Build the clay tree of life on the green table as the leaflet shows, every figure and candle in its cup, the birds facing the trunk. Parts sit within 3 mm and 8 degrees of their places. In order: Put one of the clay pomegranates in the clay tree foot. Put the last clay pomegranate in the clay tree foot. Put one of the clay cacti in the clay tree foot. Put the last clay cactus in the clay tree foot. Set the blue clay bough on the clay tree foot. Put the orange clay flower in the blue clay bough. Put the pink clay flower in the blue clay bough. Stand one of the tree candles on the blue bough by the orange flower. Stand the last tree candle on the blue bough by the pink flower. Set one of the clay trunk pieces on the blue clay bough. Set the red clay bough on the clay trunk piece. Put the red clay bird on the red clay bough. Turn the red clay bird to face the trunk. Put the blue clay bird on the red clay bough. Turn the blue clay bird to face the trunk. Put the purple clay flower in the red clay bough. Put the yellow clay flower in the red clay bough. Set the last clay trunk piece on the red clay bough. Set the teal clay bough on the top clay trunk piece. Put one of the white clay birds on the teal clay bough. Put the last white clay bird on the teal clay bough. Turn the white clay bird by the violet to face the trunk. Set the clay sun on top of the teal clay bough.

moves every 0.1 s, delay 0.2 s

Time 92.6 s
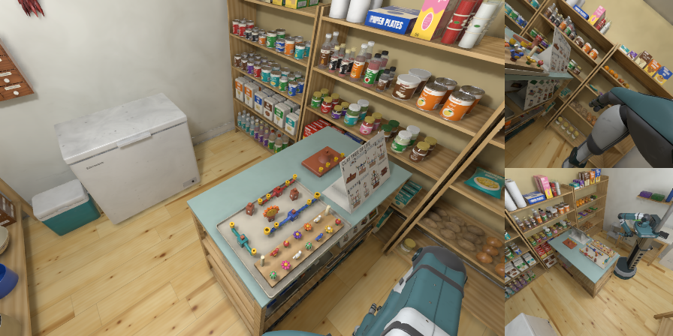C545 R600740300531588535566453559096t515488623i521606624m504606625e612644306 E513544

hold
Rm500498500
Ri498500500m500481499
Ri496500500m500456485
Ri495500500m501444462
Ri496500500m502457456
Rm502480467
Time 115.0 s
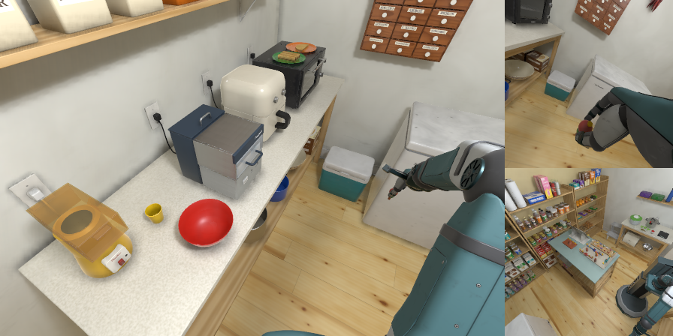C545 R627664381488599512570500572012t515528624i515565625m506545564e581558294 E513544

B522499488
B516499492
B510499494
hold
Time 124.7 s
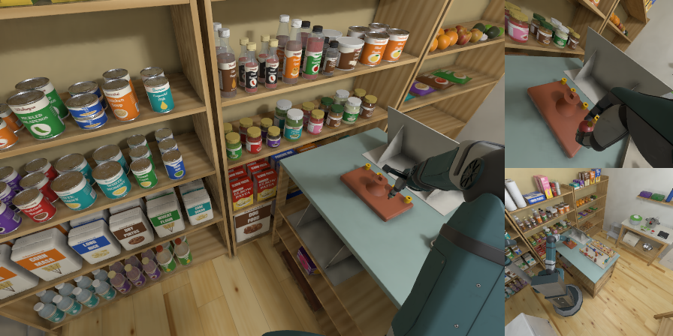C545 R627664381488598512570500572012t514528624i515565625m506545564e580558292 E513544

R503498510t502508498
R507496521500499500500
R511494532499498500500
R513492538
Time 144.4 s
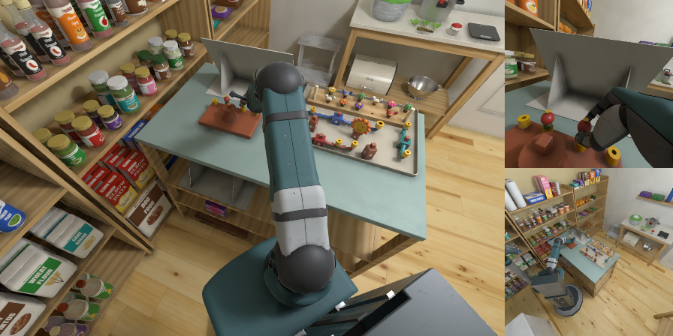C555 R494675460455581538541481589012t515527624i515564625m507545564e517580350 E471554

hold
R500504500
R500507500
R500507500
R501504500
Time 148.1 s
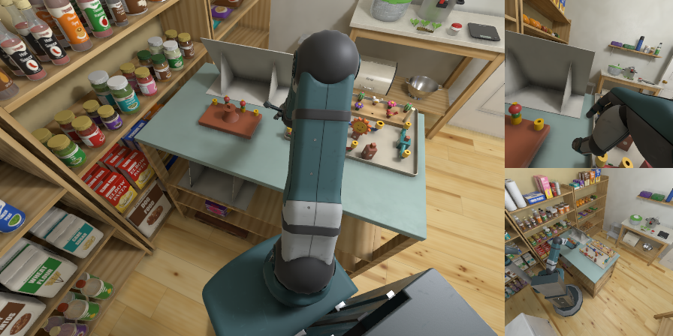C555 R534666430468584543556480581029t515516625i515577626m506543574e532558333 E471554

R543500468498508498500
R543500468498508498500
R543499468498509498500
R544499468498509498500
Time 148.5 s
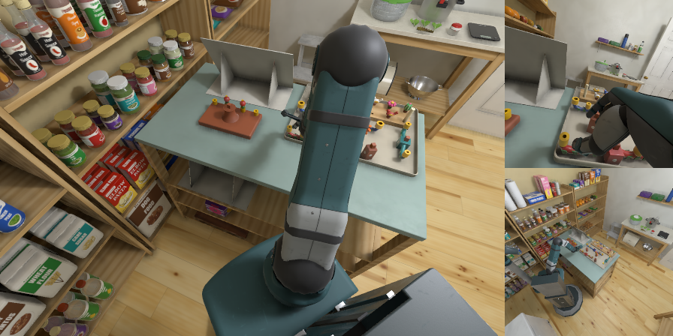C555 R549666418474586544563480575029t515516625i515577626m506543574e538553327 E471554

R544499468498510498500
R544500468498510499500
R544500468498510499500
R544500468498510498500
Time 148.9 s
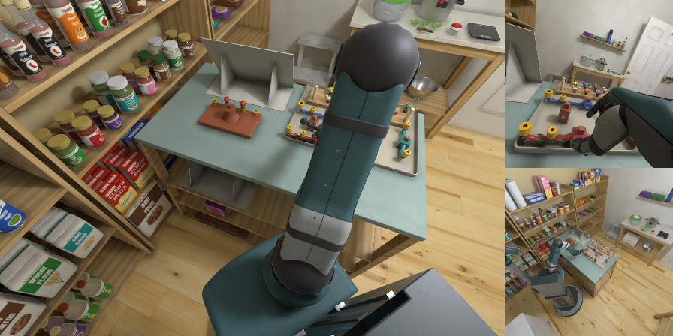C555 R567666405482587545572480567029t515516625i515577626m506543574e544550320 E471554

R544499468498510498500
R544499468498511498500
R545500467498511499500
R545500467498511499500
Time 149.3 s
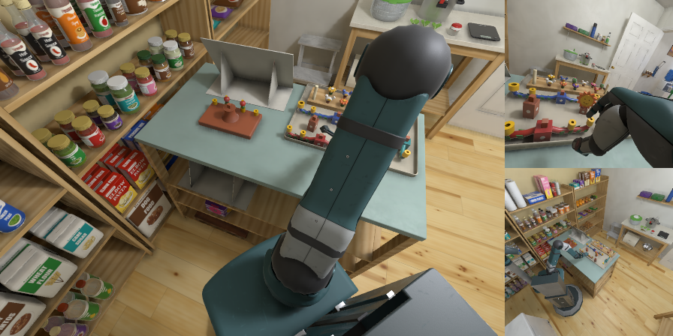C555 R587666390491589545581480555029t515516625i515577626m506543574e549548314 E471554

R544499467498511499500
R544499467498510499500
R544499467497510499500
R542500469497510499500
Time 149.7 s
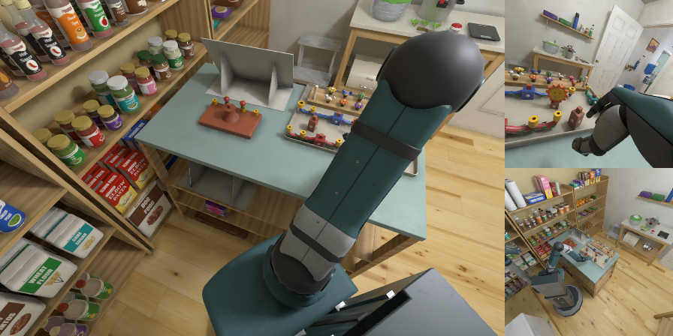C555 R605665377499590544589481542029t515516625i515577626m506543574e554547309 E471554

R539499472498509499500
R532499476498507499500
R525500480499506499500
R518500486499504499500
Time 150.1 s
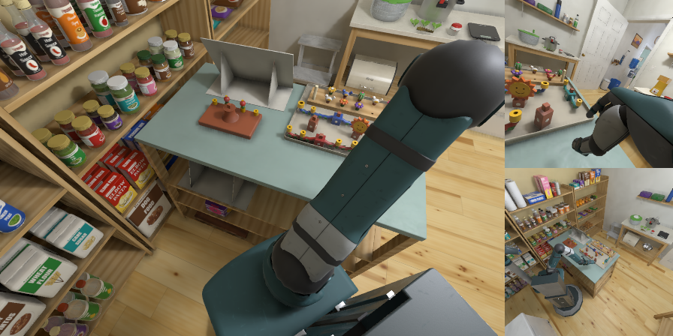C555 R621665365505591541594481530029t515516625i515577626m506543574e559547304 E471554

R512500491
R506500495499501500500
R502500497500501500500
hold
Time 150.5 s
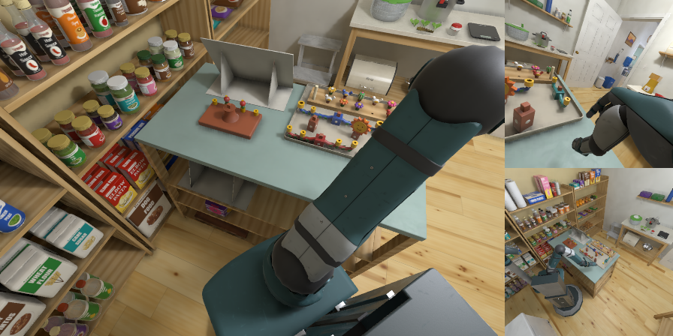C555 R628665360508592539595481526029t515516625i515577626m506543574e562548302 E471554

hold
B500500500
B498500503
B493500509
B488500514
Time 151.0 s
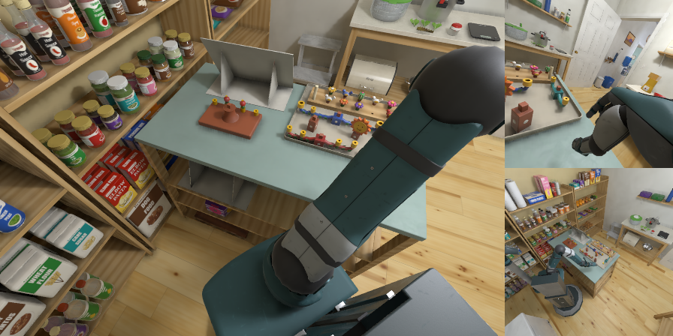C555 R628665360508592539595481525029t515516625i515577626m506543574e562548302 E471554

B483500518
B478500522
R500500501 B472500528
B468500532
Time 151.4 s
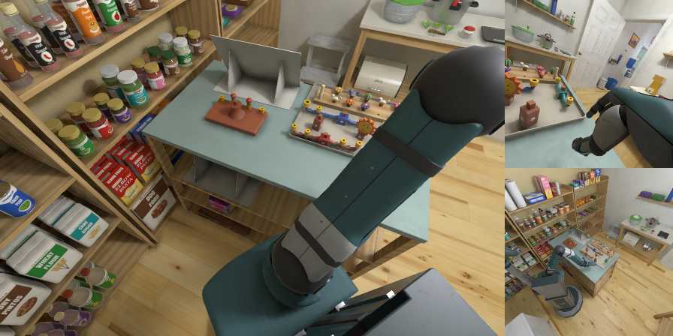C555 R628665360508592539595481525029t515516625i515577626m506543574e562548302 E471554

B464499538
R499500500 B459499545
B455499550
B451499555
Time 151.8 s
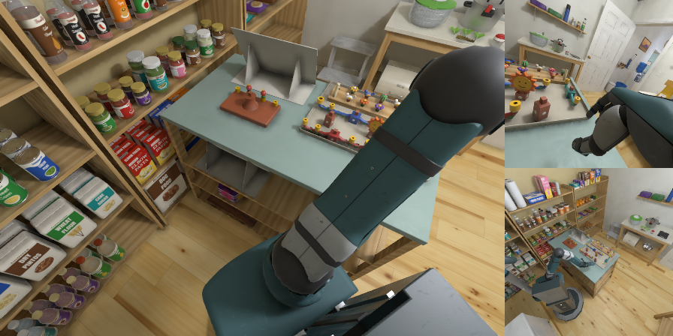C555 R628665360508592539595481525029t515516625i515577626m506543574e562548302 E471554

B448498562
R500500501 B445498568
B442497572
R500500501500500500500 B440497576
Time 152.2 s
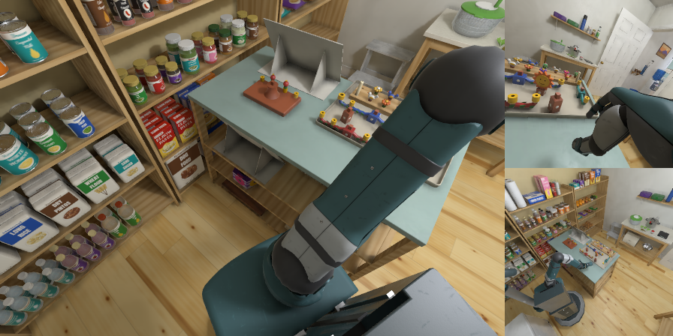C555 R628665360508592539595481525029t515516625i515577626m506543574e562548302 E471554

B437496580
B435496583
R500500500 B434496585
B433495586
